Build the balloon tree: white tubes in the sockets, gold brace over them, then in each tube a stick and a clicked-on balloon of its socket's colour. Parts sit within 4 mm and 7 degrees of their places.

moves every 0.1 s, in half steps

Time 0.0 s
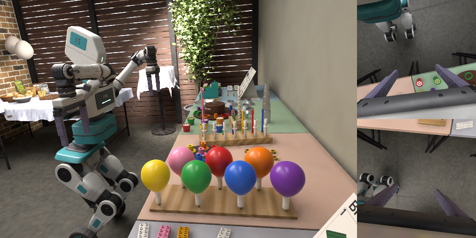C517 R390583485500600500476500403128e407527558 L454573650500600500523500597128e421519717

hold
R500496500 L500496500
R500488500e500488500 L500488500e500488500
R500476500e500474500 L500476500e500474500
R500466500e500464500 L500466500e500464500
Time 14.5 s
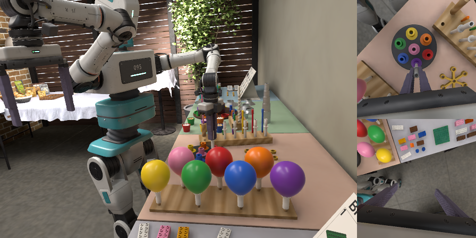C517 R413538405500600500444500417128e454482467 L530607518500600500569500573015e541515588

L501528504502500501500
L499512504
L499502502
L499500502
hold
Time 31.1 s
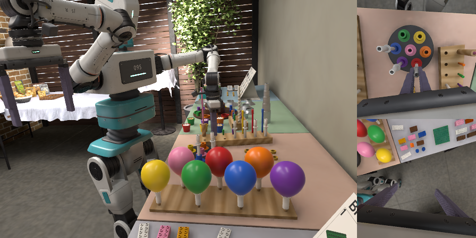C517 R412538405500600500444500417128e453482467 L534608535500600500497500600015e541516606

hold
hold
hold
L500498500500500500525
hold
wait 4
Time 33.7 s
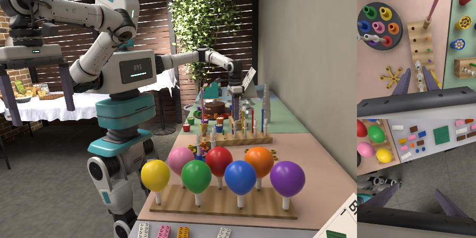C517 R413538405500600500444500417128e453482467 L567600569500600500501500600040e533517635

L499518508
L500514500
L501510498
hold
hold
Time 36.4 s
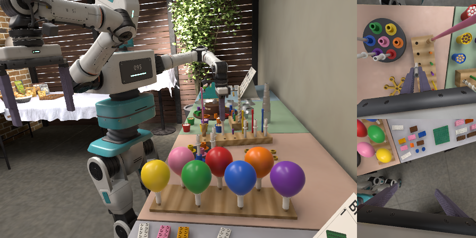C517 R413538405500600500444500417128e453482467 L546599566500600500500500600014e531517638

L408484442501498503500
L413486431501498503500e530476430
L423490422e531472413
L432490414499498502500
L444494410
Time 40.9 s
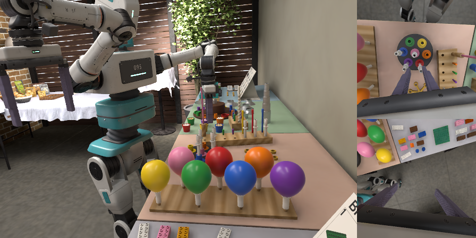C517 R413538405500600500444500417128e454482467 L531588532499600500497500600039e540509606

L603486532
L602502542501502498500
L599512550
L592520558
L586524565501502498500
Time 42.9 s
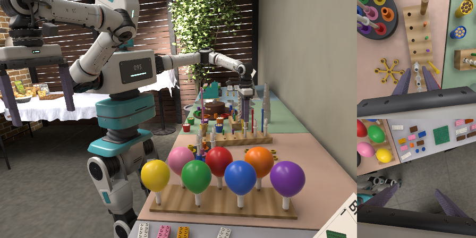C517 R413538405500600500444500417128e454482467 L580605570500600500501500600039e536520628

L500544500
L500542500500500500461
L498528499
L500512500
L501502498
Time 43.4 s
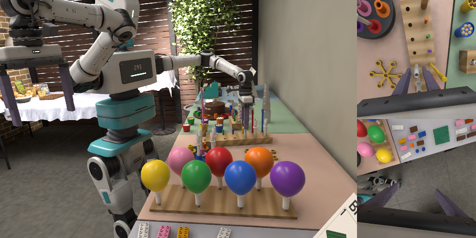C517 R413538405500600500444500417128e454482467 L580613570500600500501500600039e537523627

hold
hold
hold
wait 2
L500486500
L500472500
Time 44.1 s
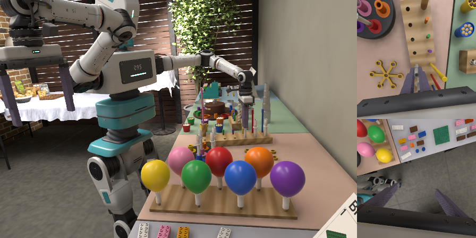C517 R413538405500600500444500417128e454482467 L580612570500600500501500600014e537522627

L500460500
L497454501
L483454501
L462460500e488480523
L437466494e484480530
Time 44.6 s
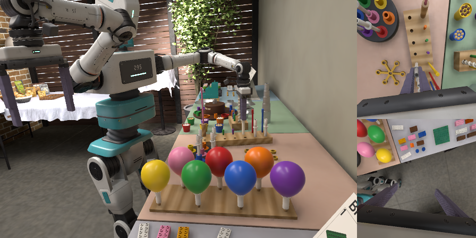C517 R413538405500600500444500417128e454482467 L577602570500600500501500600014e535518631

L415472489
L404478483499498502500
L402484478
L402490472
L404492466501498503500
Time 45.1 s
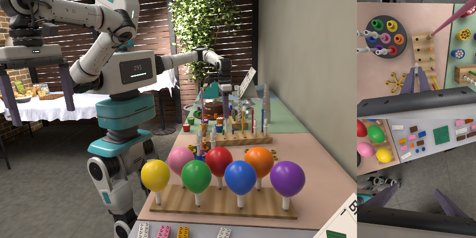C517 R413538405500600500444500417128e453482467 L551595565501600500500500600014e532516637

L406492458
L408494454e517482461
L411496449499498502500
L413496446
L417498441
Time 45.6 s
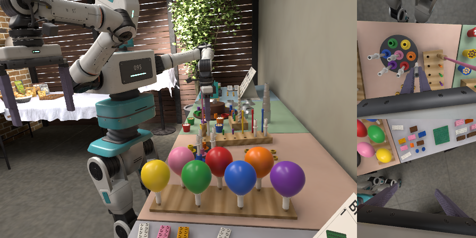C517 R413538405500600500444500417128e454482467 L526594552500600500499500600014e537513625

L420500435
L423502432500498500500
L429502428e512486394
L435504428497498501500e503488398
L445506431
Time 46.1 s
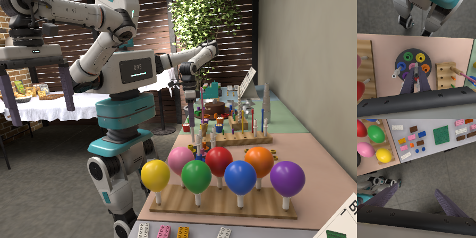C517 R413538405500600500444500417128e454482467 L506594534501600501497499600014e541509598

L461508447
L477510463
L489516482
L497518495
L502514501
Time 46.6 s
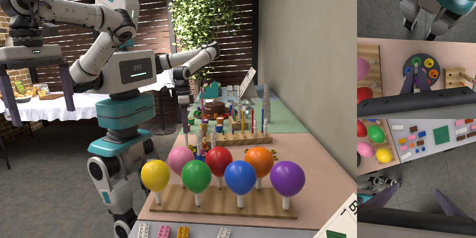C517 R413538405500600500444500417128e454482467 L500598525500600500497500600014e540511586

L502510501
hold
hold
hold
L500510500
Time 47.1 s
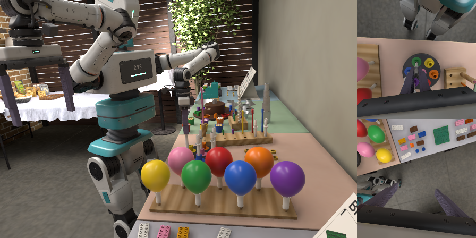C517 R413538405500600500444500417128e453482467 L500599525500600500497500600014e540512586

L500520500
L500526500
L502528501
L502530501
L502534501502498501500
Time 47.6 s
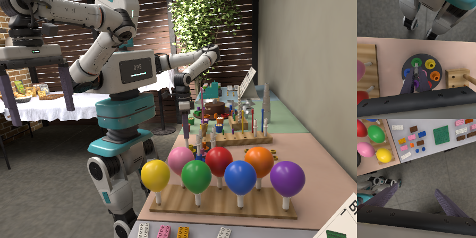C517 R412538405500600500444500417128e453482467 L500605525500600500497500600014e540516585

L501532503
L501526504502500501500
L501508504
L501502503500500500500
L500500500
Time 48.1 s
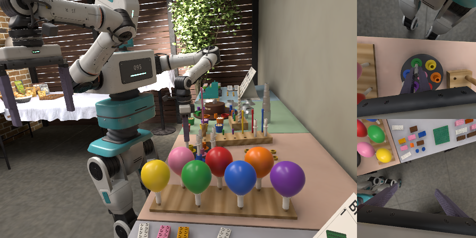C517 R413538405500600500444500417128e454482467 L500608525499600500497500600014e540517585

hold
hold
hold
L501500503500500500526
hold
hold
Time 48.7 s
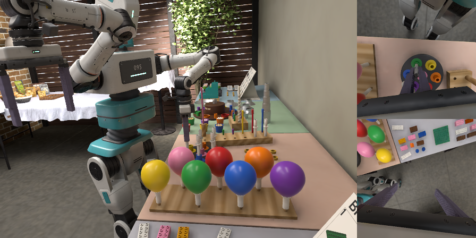C517 R413538405500600500444500417128e453482467 L500608525499600500497500600014e540517585

L500500500
hold
hold
hold
hold
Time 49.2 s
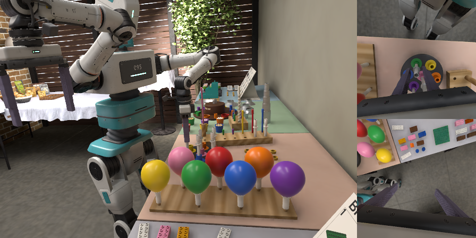C517 R413538405500600500444500417128e453482467 L500608525499600500497500600040e540517584

L506480500e499484504
L516458501e499468516
L540442501
L565436503500502500500
L586440508
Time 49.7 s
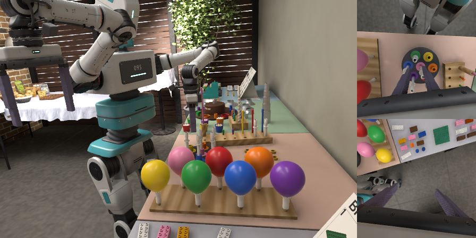C517 R413538405500600500444500417128e453482467 L509597525500600500497500600040e540511591

L597452513
L601464519
L604474524
L604482530501502498500
L604488537e497500541
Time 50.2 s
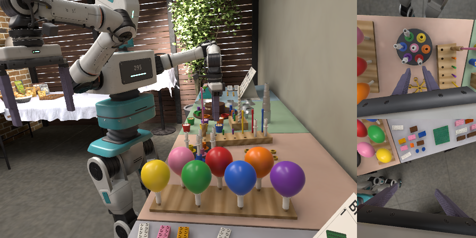C517 R413538405500600500444500417128e453482467 L536587531499600500498500600040e540510605

L602494540e496502537
L601500544e497510533
L597506549501502498500e497510527
L594510552
L593516556
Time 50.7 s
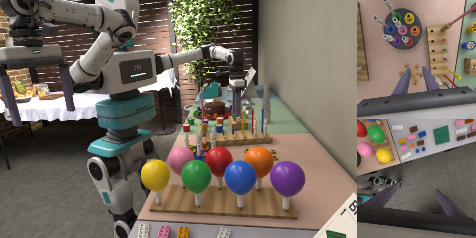C517 R413538405500600500444500417128e453482467 L563587544500600500499500600040e539512614

L589520561
L584524564500502500500
L581528567
L575534567
L566536566
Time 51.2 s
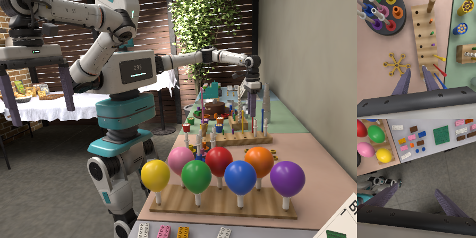C517 R413538405500600500444500417128e453482467 L588595563499600500500500600040e539518619

L548532552
L530528535501502496500
L515526518
L504520506e501500498
L501514498500500500500
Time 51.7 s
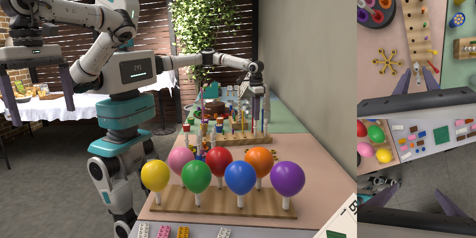C517 R413538405500600500444500417128e453482467 L594602570500600500501500600040e539521620

L501508498
hold
L500502500
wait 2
L500518500
L499534502
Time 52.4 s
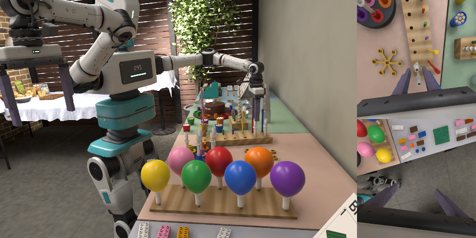C517 R413538405500600500444500417128e453482467 L594605570500600500501500600040e539522619

L499544502
L502542501500500500460
L500528500
L500512500
hold
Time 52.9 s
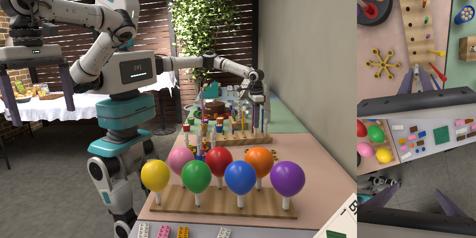C517 R413538405500600500444500417128e453482467 L594613570500600500501500600015e540525618

hold
hold
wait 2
L500488500
L500472500
L500458500
